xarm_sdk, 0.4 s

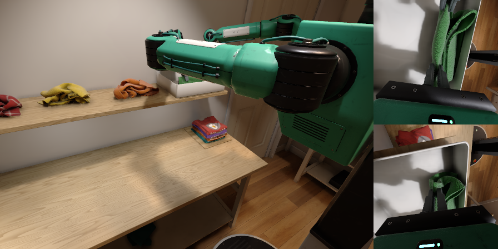R 718 -91 458, -15 12 -98, -99 6 16, 8. L 728 49 455, -17 -29 -94, -99 7 15, 9. Base. Camera -94 636 757, 69 -52 -51, -57 -82 7
right.set_servo_cartesian([718.3, -91.5, 458.5, 170.9, 6.4, -94.8])
right.set_gripper_position(58)
left.set_servo_cartesian([728.2, 48.7, 455.2, 170.7, -17.3, -91.5])
left.set_gripper_position(69)
base.move(0.0, 0.0, 0.0)

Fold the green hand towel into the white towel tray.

right.set_servo_cartesian([718.8, -93.0, 458.1, 170.7, 6.4, -94.8])
right.set_gripper_position(36)
left.set_servo_cartesian([728.6, 48.5, 454.9, 170.4, -17.3, -91.5])
left.set_gripper_position(36)
base.move(0.1, -0.3, 0.0)
